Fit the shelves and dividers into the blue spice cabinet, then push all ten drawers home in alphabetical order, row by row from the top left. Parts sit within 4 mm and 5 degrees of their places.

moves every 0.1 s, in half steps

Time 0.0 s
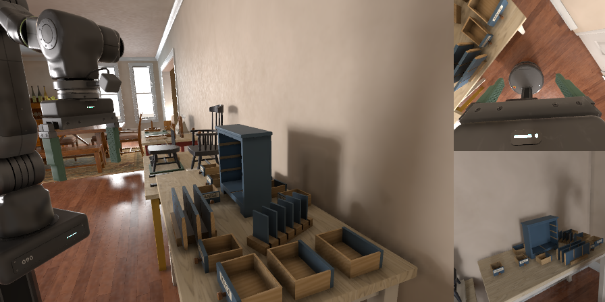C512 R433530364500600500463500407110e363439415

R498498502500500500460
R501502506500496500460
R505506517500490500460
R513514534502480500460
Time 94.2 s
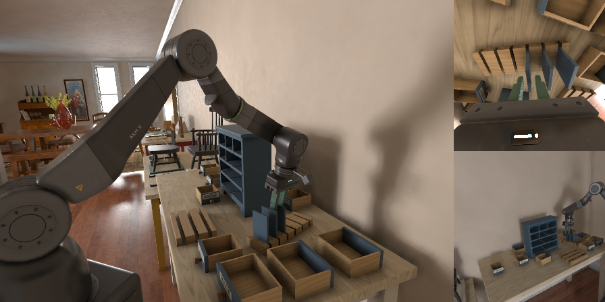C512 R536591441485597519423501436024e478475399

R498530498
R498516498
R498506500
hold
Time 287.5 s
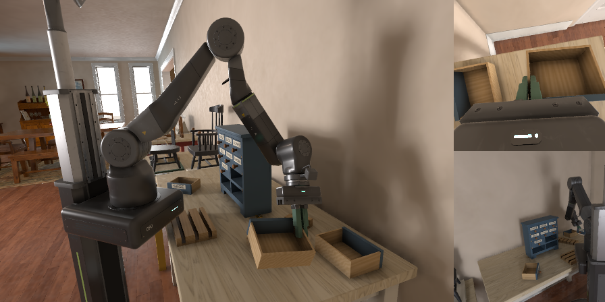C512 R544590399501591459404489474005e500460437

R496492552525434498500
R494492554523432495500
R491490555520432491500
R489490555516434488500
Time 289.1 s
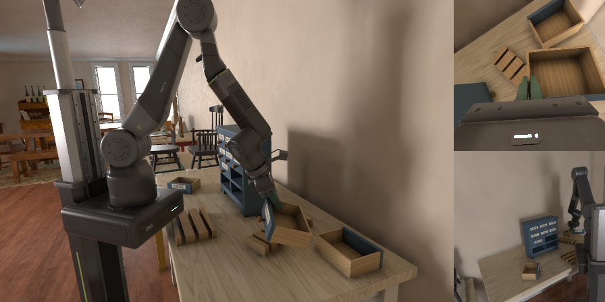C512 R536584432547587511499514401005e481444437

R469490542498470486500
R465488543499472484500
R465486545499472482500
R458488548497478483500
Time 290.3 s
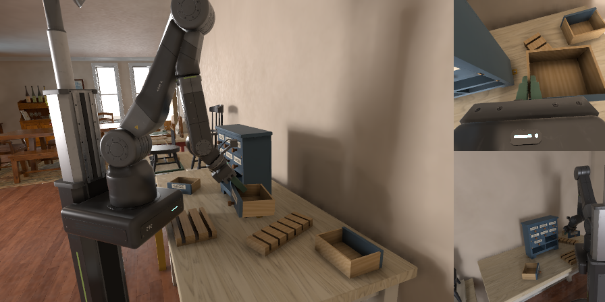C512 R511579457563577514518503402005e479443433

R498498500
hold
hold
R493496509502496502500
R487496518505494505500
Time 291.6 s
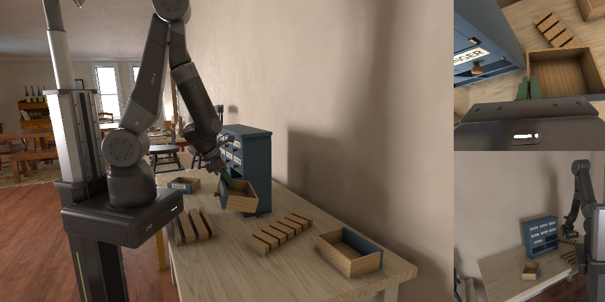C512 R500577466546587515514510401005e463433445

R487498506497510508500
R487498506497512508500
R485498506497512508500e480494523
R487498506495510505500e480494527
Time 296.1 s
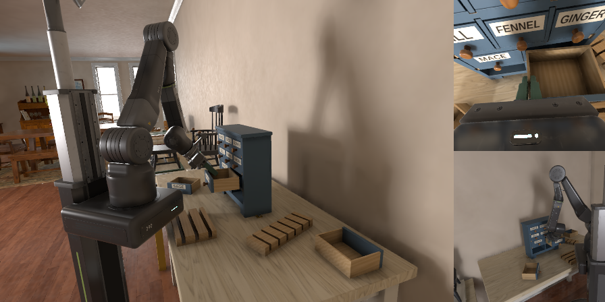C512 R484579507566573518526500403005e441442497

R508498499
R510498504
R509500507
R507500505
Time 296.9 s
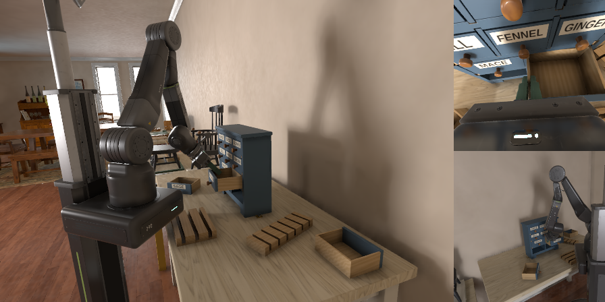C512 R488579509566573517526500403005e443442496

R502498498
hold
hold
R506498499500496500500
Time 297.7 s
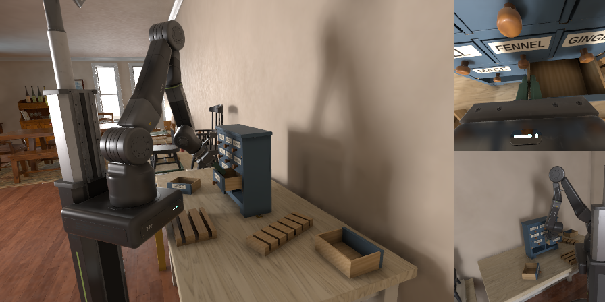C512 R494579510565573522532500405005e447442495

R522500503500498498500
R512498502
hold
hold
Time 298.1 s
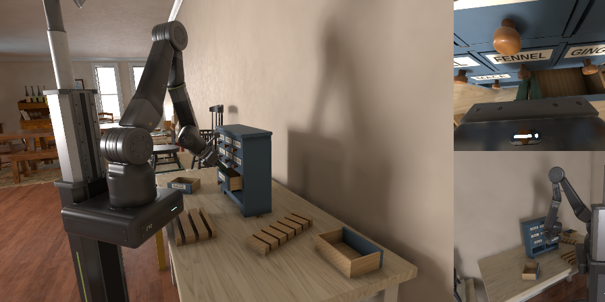C512 R497579511565572522533500406005e449443495

hold
R498500498500500500525
hold
hold
hold
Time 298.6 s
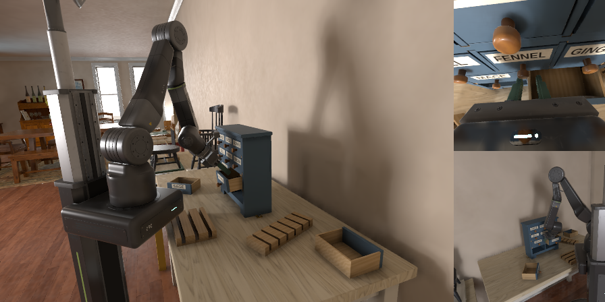C512 R497579511565572522533500406030e449443495

hold
hold
R498492498
R493480495
R485466490
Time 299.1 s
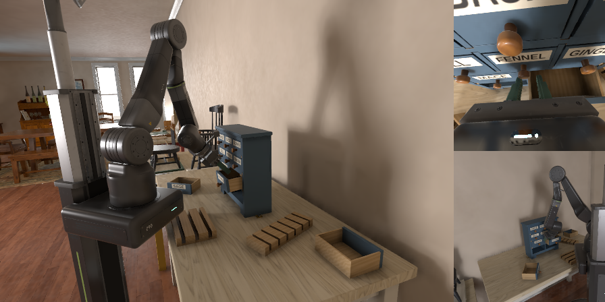C512 R497578511565572522533500406030e448441492

R476458484
R466464470
R456482457
R453498448
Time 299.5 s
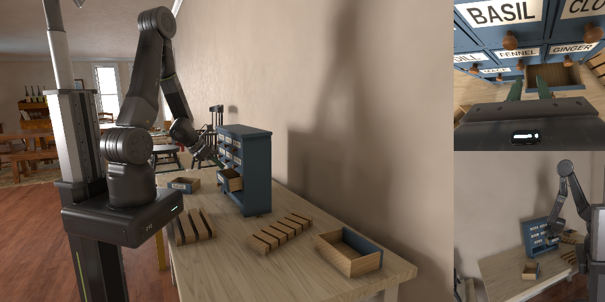C512 R491571506565572522533500406030e441435483

R456504445
R470516447
R493536454
R512546463
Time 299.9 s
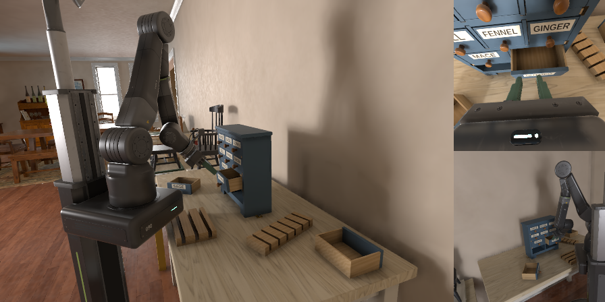C512 R483575494565572523533500406030e441439491

R517546470
R520532479
R526516492500500500500
R532504501
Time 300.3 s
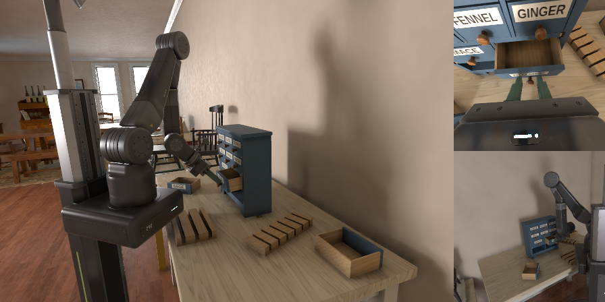C512 R488582490565573523533500406030e450449504

R533498507
R535496511
R537496512
R539494512
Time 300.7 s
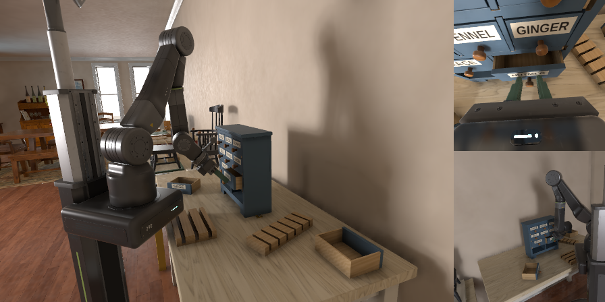C512 R495581493565573523533500406030e455447497

R539494512
R535496510
R525498506
R514500504
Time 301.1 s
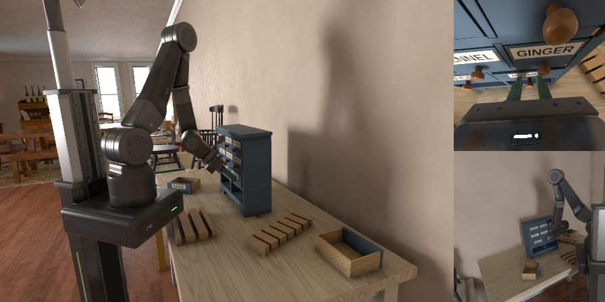C512 R503581495565573522533500406030e458445493

R504500501
hold
hold
R489496494
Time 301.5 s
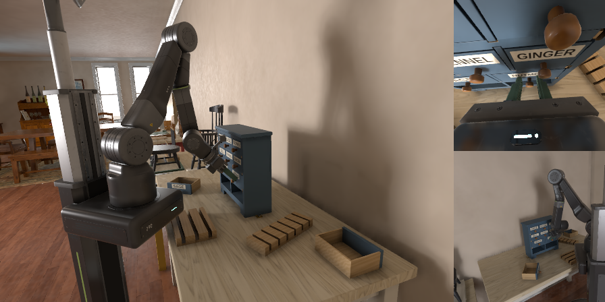C512 R503581495565573522533500406030e458445492

R477492490500500500494
R468488485502504502500
R467486477506508503500
R481488467513518508500
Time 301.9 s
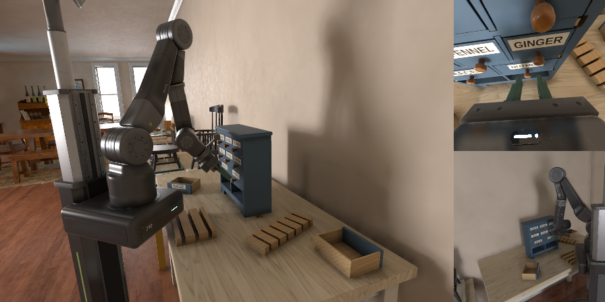C512 R497578491565573522529503404025e454443491

R497494455520530513500
R511500443527544520500
R516502434532552525500
R523504431532556525500
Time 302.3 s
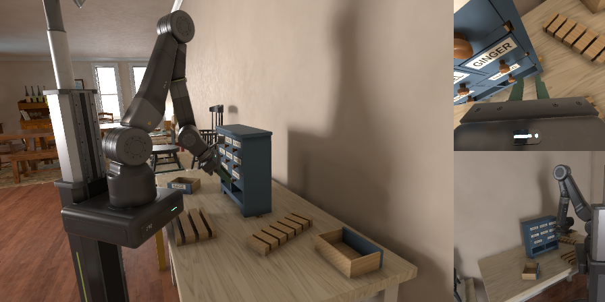C512 R499578479559579517494525403024e457439482

R525506431531558525500
R528508438529558525500
R527508443527554522500
R527506456524544518500
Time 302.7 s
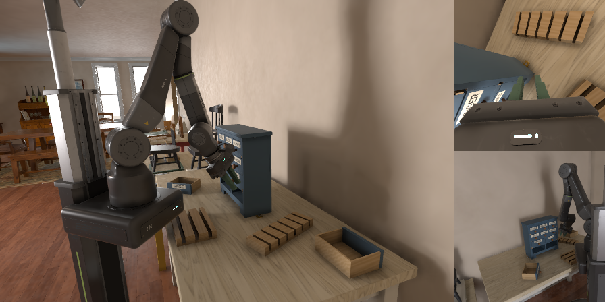C512 R506580467550586512452539422024e463437469

R524504463518536515500
R521504471514530512500
R518504476513526510500
R517504480513522510500
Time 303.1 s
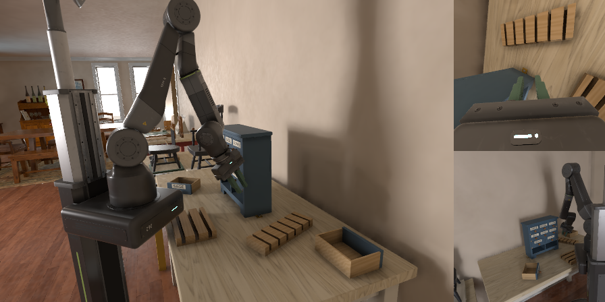C512 R510581461545589511433542439024e466437461

R517502480513522510500
R518502478513522510500e514506490
R517502480511522510500
R517504484511520510500
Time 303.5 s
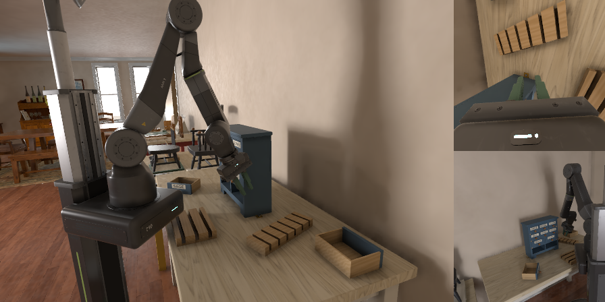C512 R514581457540591513421541455024e468437458

R519504483511522510500
R521504483513520510500
R521502485513520510500
R521502485511520510500
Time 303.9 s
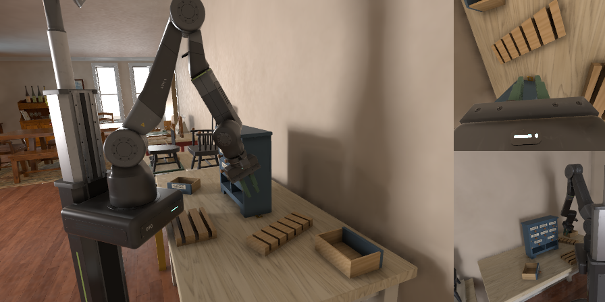C512 R519582454535593515412538471024e471438454

R522504487511520510500
R528504486514524512500
R537506482516530517500
R553508474516538525500
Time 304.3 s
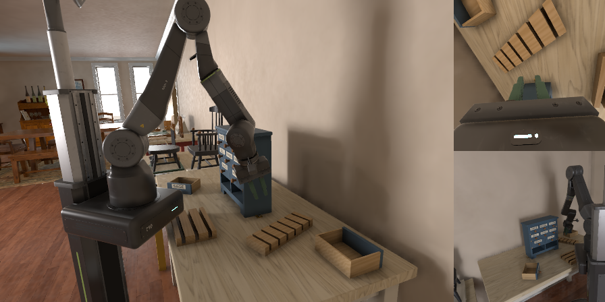C512 R526584451527594518405529493024e476441450

R569512470517548533500
R582512464515554537500
R589512459506556539500
R590510455496558540500
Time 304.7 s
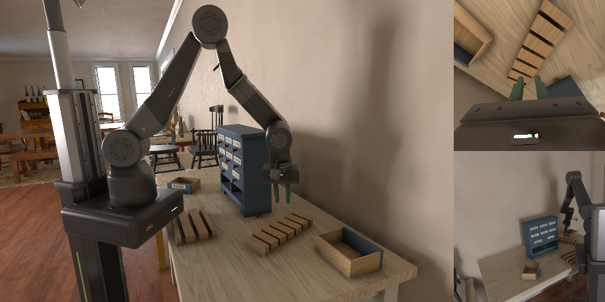C512 R545586443507598519406501533024e489450445

R588508457490562539500
R587506459485562534500
R587504461479562529500
R587506463474562524500
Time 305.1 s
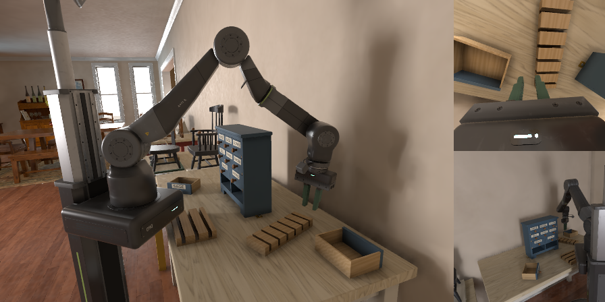C512 R564588434488599507432487572024e503464444

R584508465473560520500
R576512469474552514500
R565516476476542510500
R545522485481528507500
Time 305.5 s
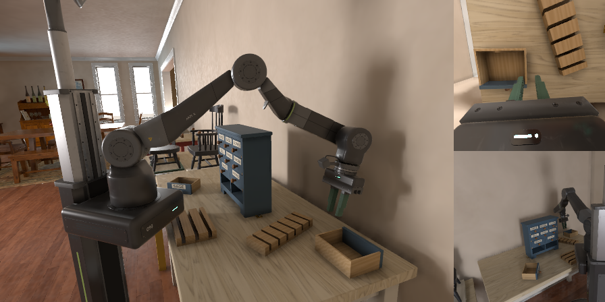C512 R580591428478597495463496593024e515482445

R528530490488516502500
R511528496494506499500
R500522498
R496512499
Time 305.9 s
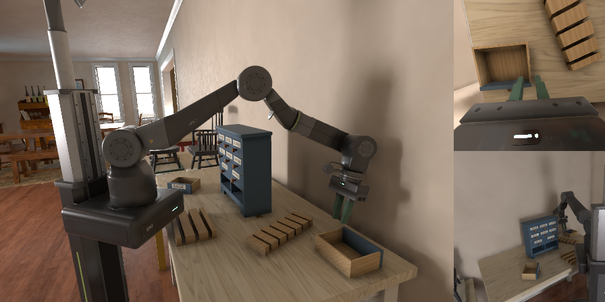C512 R582596428477597492467500594024e519490445

hold
hold
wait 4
R496496499
hold
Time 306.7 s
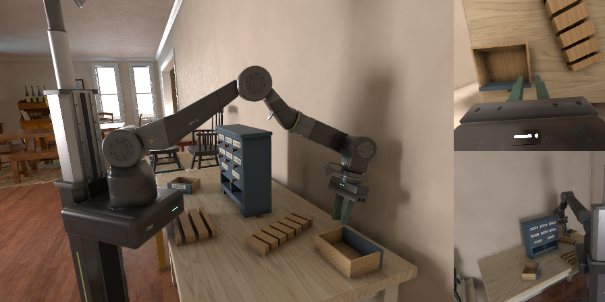C512 R582597428477597492467500594024e519490445

hold
hold
R498504500
R496512499
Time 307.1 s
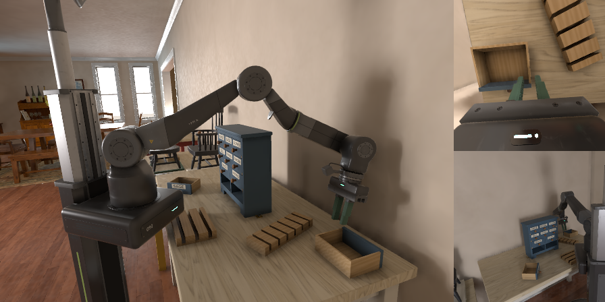C512 R582598428477597492467500594024e519490445

R494524499
R494532497
R496538497
R498538500
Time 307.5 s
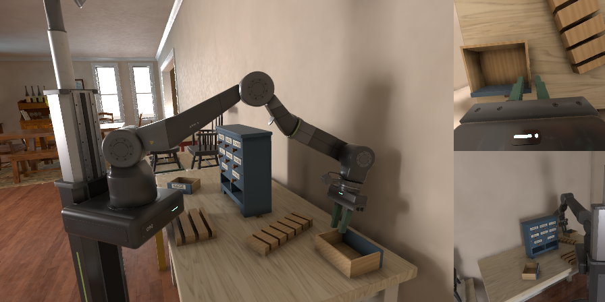C512 R581605427477597492467500594024e520494445

R498528500
R498516500
hold
hold
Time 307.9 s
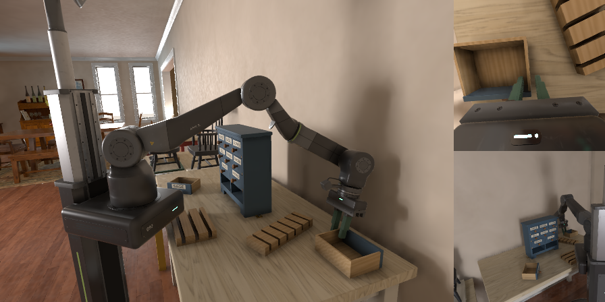C512 R581609428477597492467500594024e521497446

R498498500500500500476
hold
hold
hold
hold
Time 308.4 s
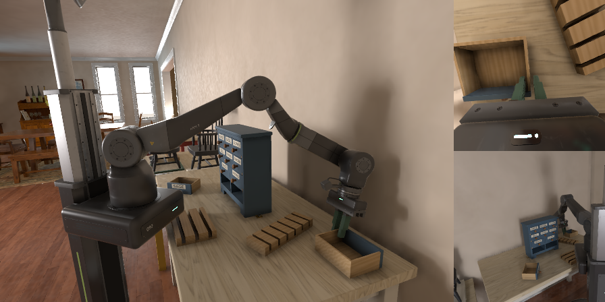C512 R581609428477597492467500594006e521497446

hold
hold
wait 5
R498486498
R496474497
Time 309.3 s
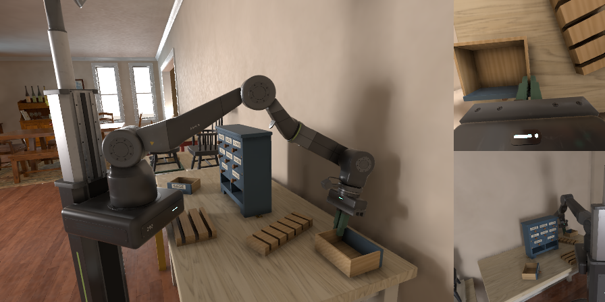C512 R582607427477597492467500594005e521496446

R494462501
R489456506502496500500
R474456522502490498500
R460462538502484498500
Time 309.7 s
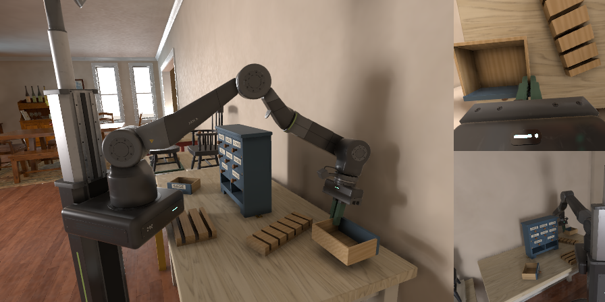C512 R579600429478597492464499593005e518488446

R451462553502476498500
R450460559502470498500
R455462556500472498500
R463470545500476500500
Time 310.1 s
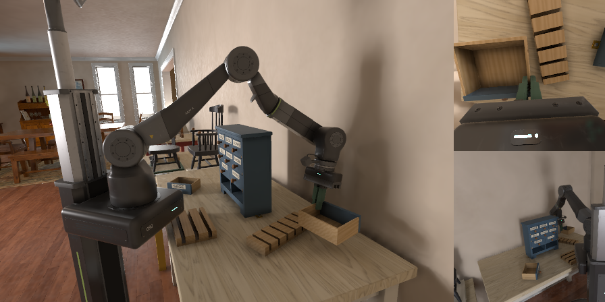C512 R568591443481598489445499583005e510475454

R475480529500484500500
R485488518500490500500
hold
hold
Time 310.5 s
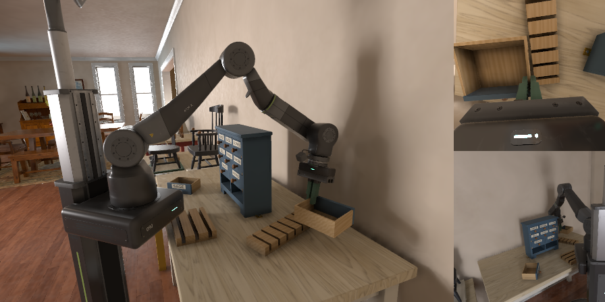C512 R566590446482598488439498579005e507471457

R498498500
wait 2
B500495500
B502486500
B503475500
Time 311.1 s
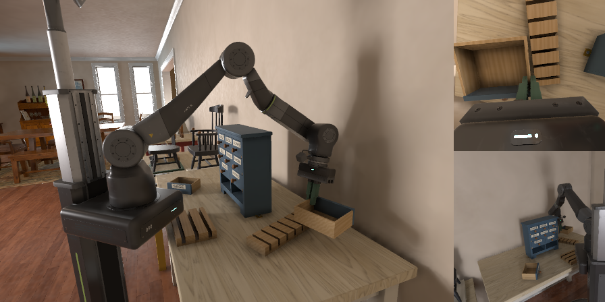C512 R566590445482598488439498579005e506471455

B505466500
B506458500
B507450501
B508443501
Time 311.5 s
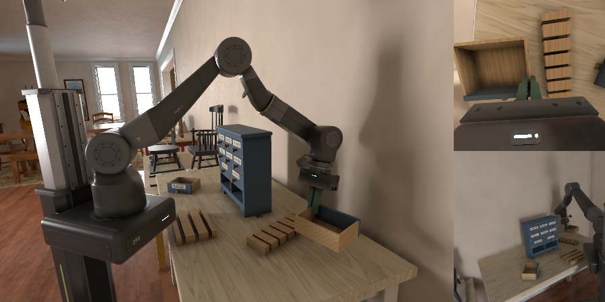C512 R561590427482598488439498579005e502471438

B509438501
B509434500
B509432500
B509431500
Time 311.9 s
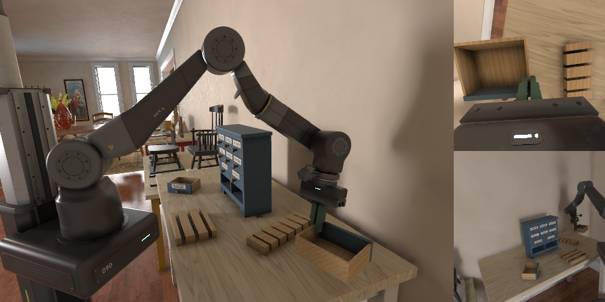C512 R554590400482598488439498579005e495471411

B509432501
B509434501
B509438500
B508443500
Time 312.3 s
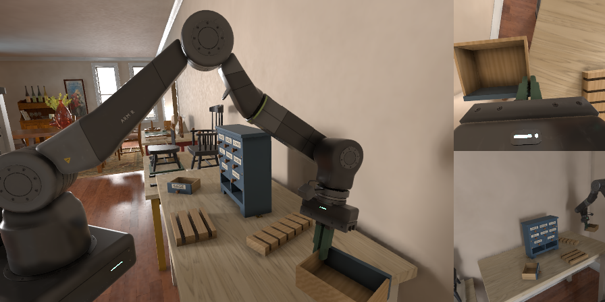C512 R547590372482598488439498579005e488471383

B507450500
B506457501
B505465500
B504475500
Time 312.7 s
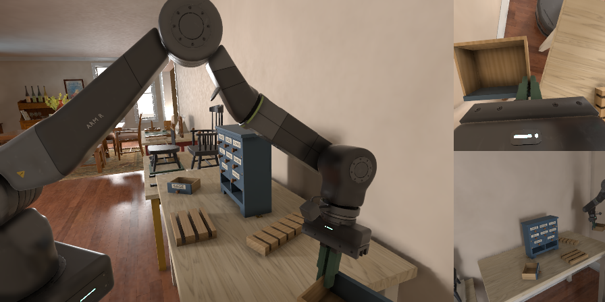C512 R542590354482598488439498579005e484471365

B502485500
hold
hold
hold
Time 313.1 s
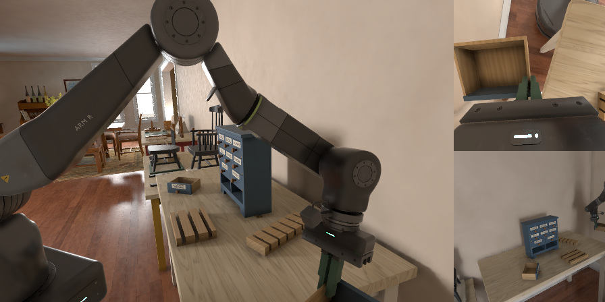C512 R541590350482598488439498579005e483471361

hold
hold
R491498507500496500500
R481498519498490500500
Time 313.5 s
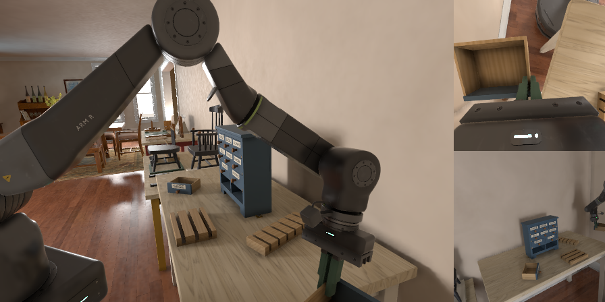C512 R541590351482598488438498578005e483471361

R466498539496482501500
R455498558496474501500
R442498576498464502500
R429500590498456502500
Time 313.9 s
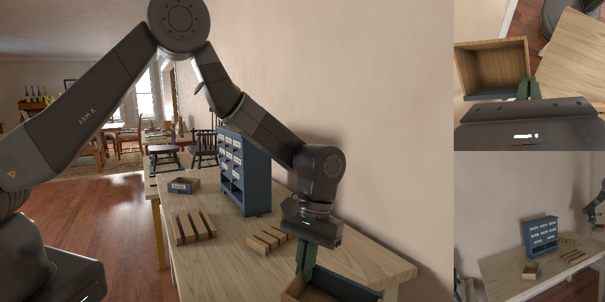C512 R532590363484597482424499565005e477467370

R424502597498454502500
R423502601498452500500
R425502602500452500500
R425502602502452500500
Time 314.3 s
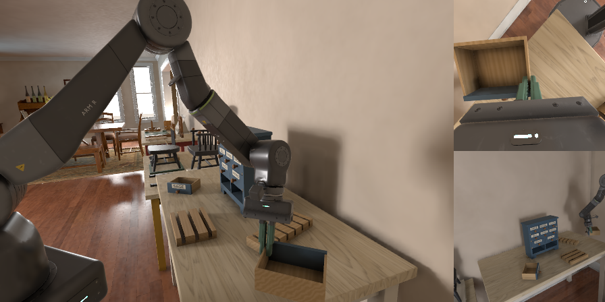C512 R516591384491597476406499534005e466462385

R427502602502450502500
R427502604500450502500
R427502604500450500500
R427502604502450500500
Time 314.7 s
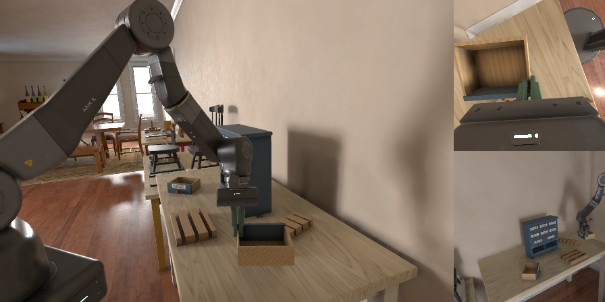C512 R501592407499597474400498497005e454459399

R429500604502450502500
R429502606501450504500
R429502606501448504500
R431502607501446504500
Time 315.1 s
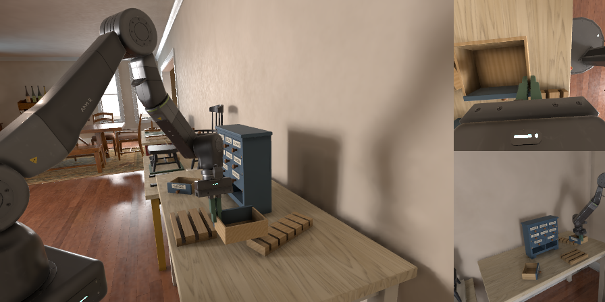C512 R485593430506597476409496460005e440460411

R434502609503442507500
R438504610503438509500
R449504607503436509500
R464504604503432507500
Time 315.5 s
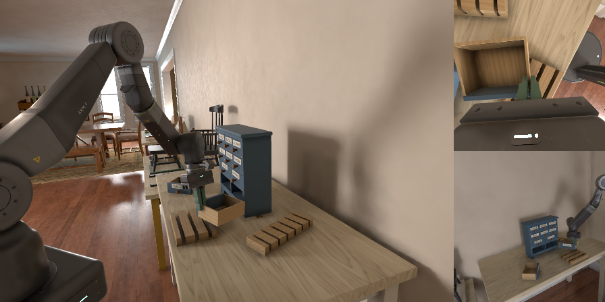C512 R473593451511597480431493428005e429464421

R478504600505432505500
R491502600506432501500
R498502601507432497500
R502502606509432495500
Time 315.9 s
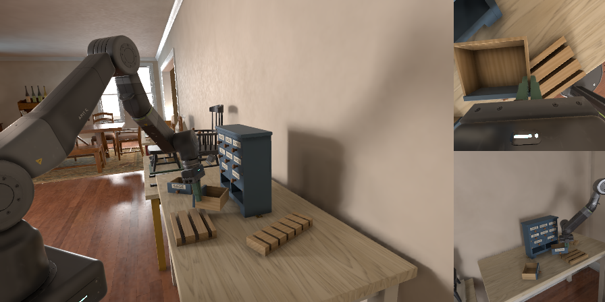C512 R469595473516598490476494403005e424470428

R506502604509436495500
R509500601507440495500
R509500586507448493500
R511500571507458495500
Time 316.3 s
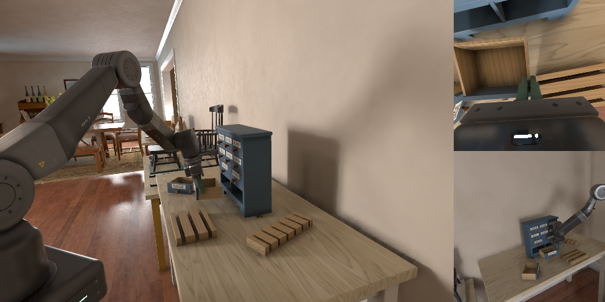C512 R470595497522598504526498404005e422477434

R519498547505474497500
R530498529502486498500
R528498515
R523498508
